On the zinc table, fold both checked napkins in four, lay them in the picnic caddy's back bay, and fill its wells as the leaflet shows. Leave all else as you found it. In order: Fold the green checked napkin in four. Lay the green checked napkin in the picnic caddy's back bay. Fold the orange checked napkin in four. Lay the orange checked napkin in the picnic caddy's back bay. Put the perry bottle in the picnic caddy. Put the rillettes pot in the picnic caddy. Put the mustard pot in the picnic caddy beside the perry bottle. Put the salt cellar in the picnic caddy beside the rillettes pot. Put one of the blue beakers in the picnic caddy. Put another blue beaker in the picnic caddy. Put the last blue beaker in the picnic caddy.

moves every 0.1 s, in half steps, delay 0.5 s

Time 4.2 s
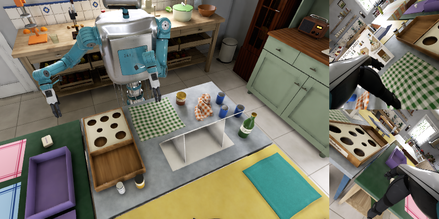C548 R340707439500600500540500408096t515488623i521606624m504606625e340673528 L490686453499600503461497592096t515512623i521394624m504394625e499689521

R589508525500476500500t500512500i500488500m500488500 L511526470499532498500t500488500i500512500m500512500e564496500
R598510529500472500500t500511500i500489500m500488500 L512530468497536497500t500489500i500511500m500512500e567494503
R600510530500472498500t500512500i500489500m500488500 L512530468497538497500t500488500i500511500m500512500e567490503
R600510530500470498500t500512500i500489500m500488500 L512530468497538497500t500488500i500511500m500512500e566484501
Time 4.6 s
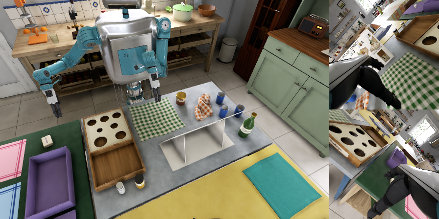C548 R342707440500600500541500409096t515488623i521605624m504606625e340674529 L490687453499600503462497593096t515512623i521395624m504394625e501689521

R602510528500470498500t500505500i500498500m500499500 L512528468497538497500t500495500i500502500m500501500e564480499
R602508528500470498500t501513499i500493499m500497499 L512528468497538497500t500487499i500507499m500503499e562478498
R602508528500470498500t500502500i500497500m500497500 L511528470497538497500t500498500i500503500m500503500e556476497
R600508528500470500500t500505500i500495500m500496500 L511528470497538497500t500495500i500506500e544478496
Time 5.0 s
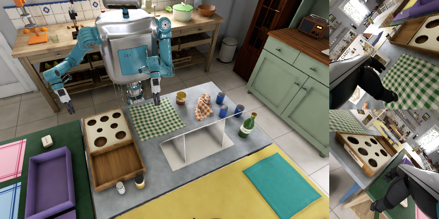C548 R362709445499600500558500418069t515504624i521588626m504589625e344675533 L493693446502600501487499599069t515496624i521412626m504411625e517688521

R600510530500470500500t500513498i500490499m500492499 L511528470497538497500t501486498i500511499m500508499
R602510530500470498500t500498500i500501500m500499500 L511530470497538497500t500502500i500499500m500501500
R602508528500470498500i500503500 L511528470497536497500i500496500
R600508528500468498500e530532460 L511528470499536498500
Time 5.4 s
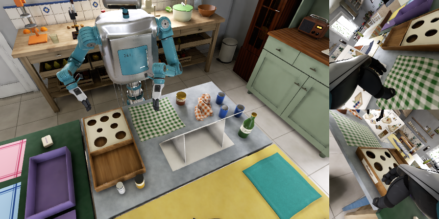C548 R381711451500600500572500431053t515514624i521581625m504583625e346677533 L495698440505600499511501599053t515486624i521419625m504417625e527684520

R600508530500468498500e541536458 L512528468499538498500
R602510530500470498500e547536458 L512528468497538497500
R602508528500470498500e552534455 L511528470496538499500
R602508528500470498500e560532454 L512528468497536497500
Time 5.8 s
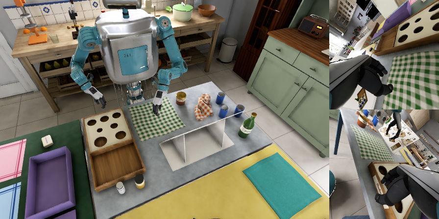C548 R402713457500600500586500448035t516524623i521573625m504576625e349681528 L498704433507600495538502592034t516476624i521428625m504424625e534680519

R602508530500470500500e565530458 L512530468497536497500
R602508530500470500500e571526459 L512530468497536497500
R602508528500470498500e575522462 L511528470497534497500
R602508528500470498500e567516450 L510522474497528497500
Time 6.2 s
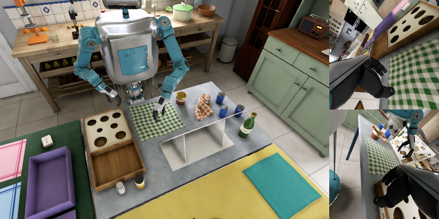C548 R427715464500600500596500471048t515515624i521578625m504578625e359690517 L500711426507599492564502577048t515484624i521422625m504422625e536675513

R600508530500470498500e558508438 L508516481497520497500
R598508529500472498500e550500426 L504508491499512498500
R594508528500476498500e547492421
R575506522500480498500e541488431
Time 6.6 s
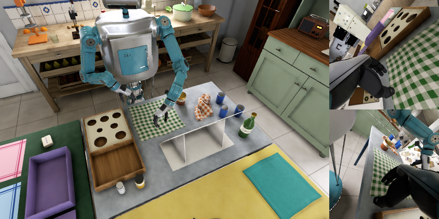C548 R448717470499600500600501493048t515515624i521578625m504578625e375696508 L503717419506599488582502557048t515485624i521422625m504422625e532669505

R552504514502486499500e530488450
R527502508502492499500e515494473
hold
hold
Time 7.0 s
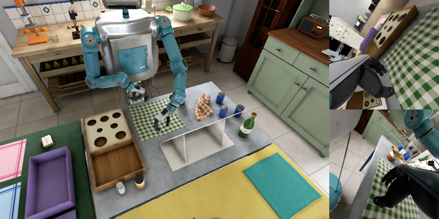C548 R470719476500600499599500515048t515515624i521578625m504578625e387696493 L504720415506599486589502546048t515485624i521422625m504422625e530666501

hold
hold
hold
L502500500
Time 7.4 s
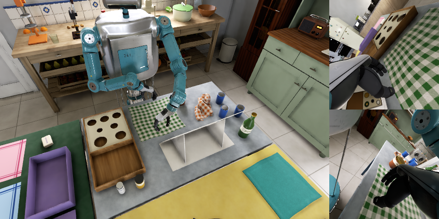C548 R479720479500600500597500524048t515515624i521578625m504578625e391695486 L504720415506599486589501546048t515485624i521422625m504422625e530666501

hold
hold
hold
R502520499 L507520497500498500500
R503540497500498500500 L511540496500496500500
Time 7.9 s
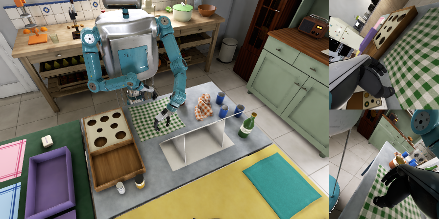C548 R479720479500600500597500523048t515515624i521578625m504578625e391695486 L504720416506599486589501546048t515485624i521422625m504422625e530666501

R501548496 L511548496
R500542498500498500500 L505542497500498500500
R502526499 L502526499
hold
R500500500
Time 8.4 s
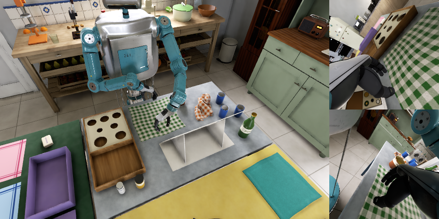C548 R479721479500600500597500523048t515515624i521578625m504578625e391695486 L505721415506599486589501546048t515485624i521422625m504422625e530666501

hold
hold
L500502500
R500504500 L502504500
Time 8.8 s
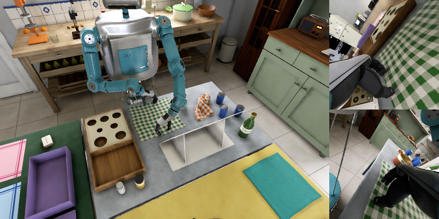C548 R480730478500600500597500525048t515515624i521578625m504578625e390695487 L506730415506599486588501548048t515485624i521422625m504422625e526666499

R500508500 L500506500
R500508500 L500508498
R500508500 L500510498
R500508500
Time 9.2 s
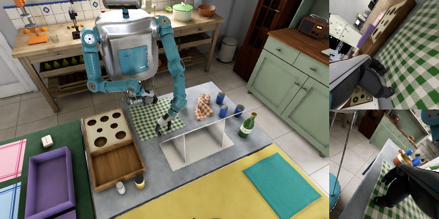C548 R479730478500600500597500525048t515515624i521578625m504578625e389695487 L506730415506599486588501548048t515485624i521422625m504422625e526666499

R500510498500498500500
Lt499499500
hold
Rt499501500
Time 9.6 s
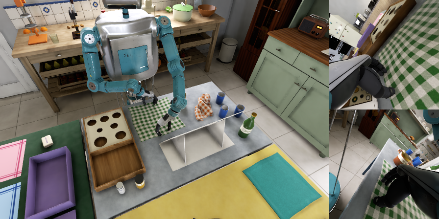C548 R479731478500600500597500525048t515515624i521578625m504578625e389695487 L506730415506599486588501548049t516485624i521422625m504422625e526666499

Lt499498500i500499501
Rt499504500i500498500m500498500 Lt499496500i500502500m500503500
R498508500t499505500i500496500m500495500 L502508500t499494500i500504500m500505500
R498506500i500496500 Lt500495500i500505500
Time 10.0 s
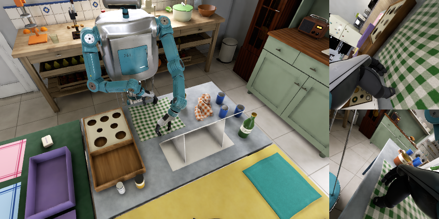C548 R480731478500600500597500526048t516515624i521578625m504578625e390695487 L506730415506599486588501548048t515485624i521423625m504422625e525666498

Rt500505500i500495500m500496500 Lm500505500
Ri500496500m500496500 Lt501496500i500505500m500505500
Rt500504500i500496500m500496500 Lt501496500i500505500m500505500
Rt500504500i500496500m500496500 Lt500496500i500505500m500505500
Rt500504500i500496500m500496500 Lt500495500i500505500m500505500
Rt501504500i500496500m500496500 Lt500495500i500505500m500505500
Rt501504500i500496500m500496500 L501510502t501495500i500506500m500505500
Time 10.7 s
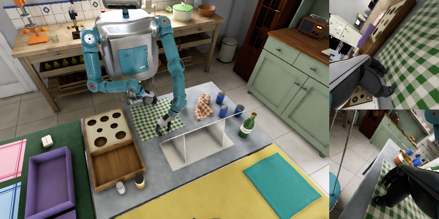C548 R480731478500600500597500526040t515518624i521574625m504573625e389695487 L506730414506599486588502548040t515482624i521425625m504427625e525666498

R500508500t501504500i500496500m500496500 Lt501495500i500506500m500505500
Rt500504500i500496500m500496500 Lt500495500i500506500m500505500
Rt500504500i500496500m500496500 Lt500495500i500506500m500505500
Rt500504500i500496500m500496500 Lt500495500i500507500m500505500
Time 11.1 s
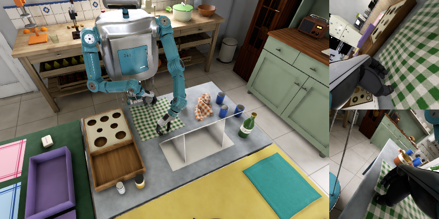C548 R480731478500600500597500526031t515521624i521568625m504568625e389695487 L506730414506599485588502548031t515478624i521430626m504434625e525666498

R500506498t500504500i500496500m500496500 Lt500495500i500507499m500505500
Rt500504500i500496500m500496500 Lt500495500i500508499m500505500
Rt500504500i500495500m500495500 Lt500495500i501507500m500505500
Rt500505500i500495500m500495500 Lt500495500i501505500m500505500
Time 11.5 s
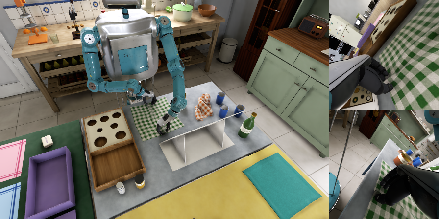C548 R480731478500600500597500526023t515525624i521563625m504563625e389695487 L506730414506599485588502548020t515472625i521435626m504441625e525666498

R498508500i500495500m500495500 Lt500494500i500506500m500505500
Rt501504500i500495500m500495500 L503510505t500494500i500507499m500505500
Rt501504500i500495500m500495500 Lt500493500i500507499
Rt501504500i500495499m500495500 Lt500492499i500507498
